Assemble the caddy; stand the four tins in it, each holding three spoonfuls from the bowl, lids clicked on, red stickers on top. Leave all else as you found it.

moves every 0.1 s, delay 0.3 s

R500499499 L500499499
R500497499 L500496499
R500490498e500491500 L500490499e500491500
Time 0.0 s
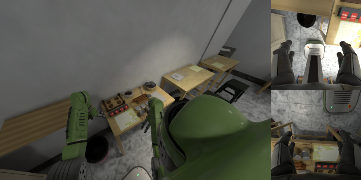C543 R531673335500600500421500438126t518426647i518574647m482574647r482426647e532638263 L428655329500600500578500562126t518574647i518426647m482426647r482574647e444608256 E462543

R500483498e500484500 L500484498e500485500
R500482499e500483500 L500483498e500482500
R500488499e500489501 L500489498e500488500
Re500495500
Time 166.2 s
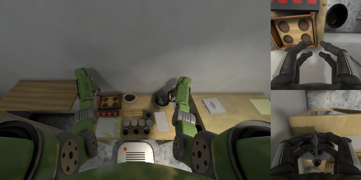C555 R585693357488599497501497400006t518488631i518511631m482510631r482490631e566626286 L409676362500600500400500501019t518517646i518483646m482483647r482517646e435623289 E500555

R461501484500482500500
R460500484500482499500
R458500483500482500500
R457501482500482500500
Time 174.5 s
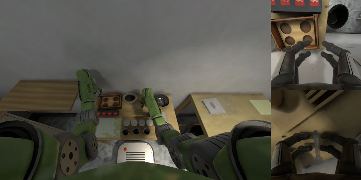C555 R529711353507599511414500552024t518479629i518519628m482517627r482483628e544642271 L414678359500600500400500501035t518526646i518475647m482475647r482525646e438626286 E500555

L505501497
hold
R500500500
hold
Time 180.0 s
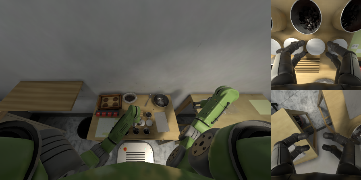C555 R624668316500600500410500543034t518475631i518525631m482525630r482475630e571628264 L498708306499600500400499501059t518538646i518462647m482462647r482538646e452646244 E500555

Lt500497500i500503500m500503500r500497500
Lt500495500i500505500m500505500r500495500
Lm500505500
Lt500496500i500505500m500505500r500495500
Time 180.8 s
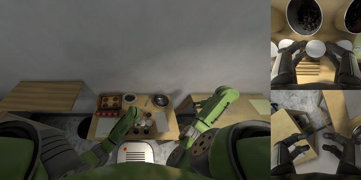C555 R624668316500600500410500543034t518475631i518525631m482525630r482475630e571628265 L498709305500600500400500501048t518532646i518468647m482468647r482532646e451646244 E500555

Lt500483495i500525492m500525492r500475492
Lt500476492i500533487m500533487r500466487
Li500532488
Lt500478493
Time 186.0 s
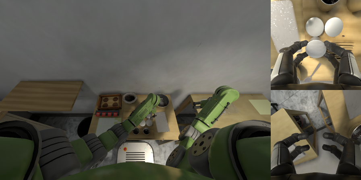C555 R624668316500600500410500543034t518475631i518525631m482525630r482475630e571628264 L531699320500600495400500501041t519529645i518472646m482472646r482529646e476638268 E500555

Li502531489m502531489r502468488
Lt499479493i502531489m502531489r502468488
Li502531489m502531489r502468488
L499501499i502531489m502531489r502468488
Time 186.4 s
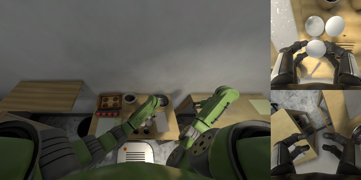C555 R624668316500600500410500543034t518475631i518525631m482525630r482475630e571628264 L531700320500600500400500501041t519529645i518472646m482472646r482529646e475639266 E500555

L499504499i502531489m502531489r502468488
L499506499i502531489m502531489r502468488
L499507499i502531489m502531489r502468488
L499509499i502531489m502530489r502468488
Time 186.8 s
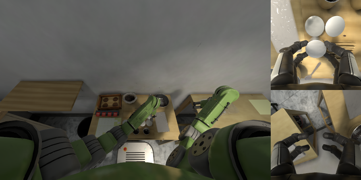C555 R624668316500600500410500543034t518475631i518525631m482525630r482475630e571628264 L531701320500600500400500501041t519529645i518472646m482472646r482529646e475639266 E500555

L499511499i502531489m503530489r502468488
L499512499
hold
hold
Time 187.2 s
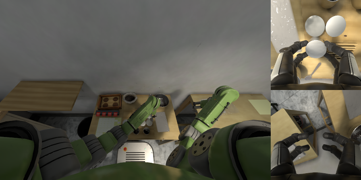C555 R624668317500600500410500543034t518475631i518525631m482525630r482475630e571628265 L531701321500600501400500501041t519529645i518472646m482472646r482529646e476639267 E500555

hold
L498502498
L498493498
L499482499
L499470500i500531488m500531488r500469488
L493464500
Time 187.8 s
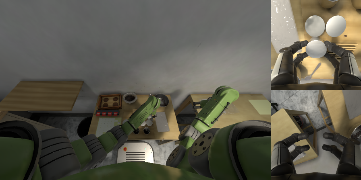C555 R624668317500600500410500543034t518475631i518525631m482525630r482475630e571628265 L531701320500600500400500501041t519529645i518472645m482472645r482529646e476639267 E500555

L486462503500499500500
L471474511
L456490518
L447499522499499500500
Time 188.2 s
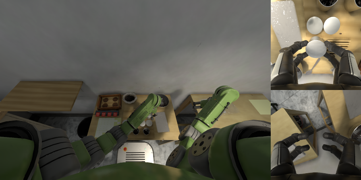C555 R624668316500600500410500543034t518475631i518525631m482525630r482475630e571628264 L530691320500600500400500501041t519529645i518472646m482472646r482529646e474638266 E500555

L445500522500498500500
L446500522500498501500
L446501521
L446501521500499501500
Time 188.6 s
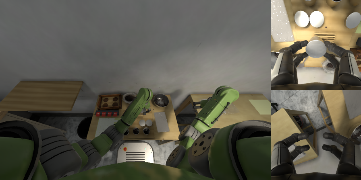C555 R624668316500600500410500543034t518475631i518525631m482525630r482475630e571628264 L514684327501600500400501500041t519529645i518472646m482472646r482529646e468638266 E500555

L445500521501498501500
L445500522
L446500522500499501500
L446500522500498501500
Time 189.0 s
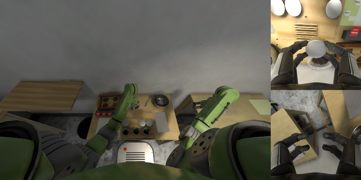C555 R624668316500600500410500543034t518475631i518525631m482525630r482475630e571628264 L491685336501600499400501498041t519529645i518472646m482472646r482529646e461639267 E500555

L446500522
L446500521
L446500521501499501500
L446500521501498500500
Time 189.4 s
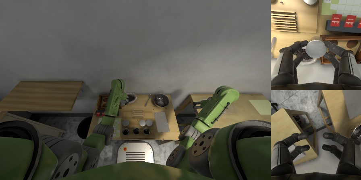C555 R624668316500600500410500543034t518475631i518525631m482525630r482475630e571628264 L466685347501600499400500495041t519529645i518472646m482472646r482529646e454637273 E500555

L446500521
L448499521500499501500
L452500519500498501500
L463500515
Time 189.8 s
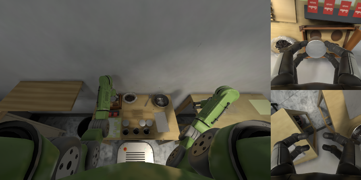C555 R624668316500600500410500543034t518475631i518525631m482525630r482475630e571628264 L443685356501600500400501493041t519529645i518472646m482472646r482529646e447634281 E500555

L475499510
L487498504501500501500
hold
hold
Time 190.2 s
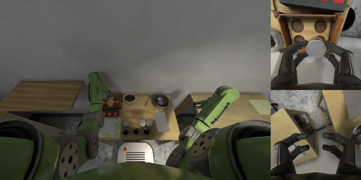C555 R624668316500600500410500543034t518475631i518525631m482525630r482475630e571628264 L426686363501600499400501491041t519529645i518472646m482472646r482529646e441630289 E500555

hold
hold
hold
hold
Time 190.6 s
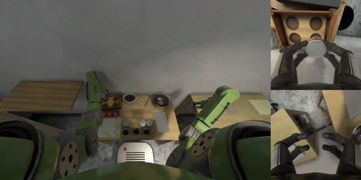C555 R624667316500600500410500543034t518475631i518525631m482525630r482475630e571628264 L423686364500600500400500491041t519529645i518472646m482472646r482529646e441629289 E500555

hold
hold
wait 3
L500510500
L501521500500499500500
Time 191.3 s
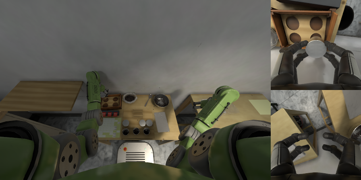C555 R624668316500600500410500543034t518475631i518525631m482525630r482475630e571628264 L423686364500600500400500491041t519529645i518472646m482472646r482529646e441630289 E500555

L501528499
L500527500
L499521499
L499513499
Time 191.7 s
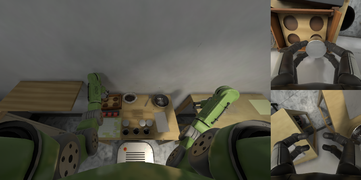C555 R624668316500600500410500543034t518475631i518525631m482525630r482475630e571628264 L424693364500600499400500490041t519529645i518472646m482472646r482529646e441631289 E500555

L500509499
L500507499
hold
hold
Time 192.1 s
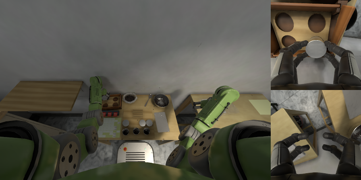C555 R624668316500600500410500543034t518475631i518525631m482525630r482475630e571628264 L424700364500600499400500490041t519529645i518472646m482472646r482529646e441631289 E500555

hold
hold
L500502498t499484496i500524492m500524492r500476493
Lt500495499i500509498m500509498r500491498
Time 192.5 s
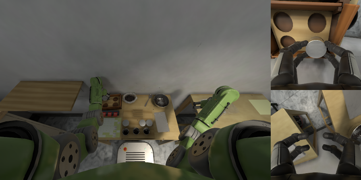C555 R624668316500600500410500543034t518475631i518525631m482525630r482475630e571628264 L423701365500600500400500490041t519529645i518472646m482472646r482529646e441632290 E500555

Lt500501500i500499500m500499500r500501500
Lt500501500i500499500m500499500
Lt500501500i500498500m500499500r500501500
Lt500502500i500498500m500498500r500501500
Lt500505500i500495500m500494500r500504500
Lt499506500i500494500m500493500r500505500
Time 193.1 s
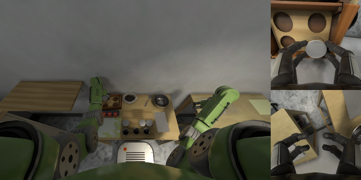C555 R624668316500600500410500543034t518475631i518525631m482525630r482475630e571628264 L424701365500600500400500490045t519531646i518470646m482470646r482532646e441632290 E500555

Lt499503501i500495501m500495501
Lr500502501
L499497500
L499489500
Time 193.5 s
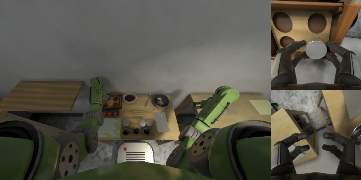C555 R624668316500600500410500543034t518475631i518525631m482525630r482475630e571628264 L424702364500600500400500490056t519537646i518465646m482464646r482536646e441632289 E500555

L501480498t500501500i500499500m500499500r500501500
L510477488500501500500
L520479478
L530488467500501500500t500501500
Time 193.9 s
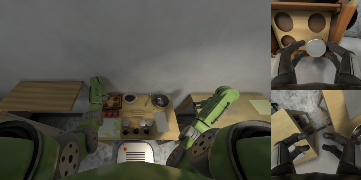C555 R624668316500600500410500543034t518475631i518525631m482525630r482475630e571628264 L424699364500600500400500490058t518537647i518463647m482463647r482537647e441631289 E500555

L537497461500502500500
L539502458499502500500
L539503458499502499500
L540503458499502499500
